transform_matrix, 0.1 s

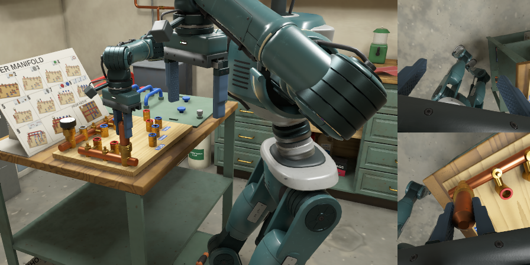R 430 -64 985, 0 0 -100, 67 -74 0, 27. L 270 309 1187, 0 1 -100, 58 -82 0, 110. Base. Camera 340 953 1399, -11 -92 -39, -99 12 0
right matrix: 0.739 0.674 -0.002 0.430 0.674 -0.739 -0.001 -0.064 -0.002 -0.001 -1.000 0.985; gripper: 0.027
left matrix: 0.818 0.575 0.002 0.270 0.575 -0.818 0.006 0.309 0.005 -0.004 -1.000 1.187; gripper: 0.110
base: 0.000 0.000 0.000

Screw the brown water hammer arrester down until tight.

right matrix: 0.966 0.257 -0.002 0.430 0.257 -0.966 0.000 -0.064 -0.002 -0.001 -1.000 0.985; gripper: 0.017
left matrix: 0.818 0.575 0.002 0.270 0.575 -0.818 0.006 0.309 0.005 -0.004 -1.000 1.186
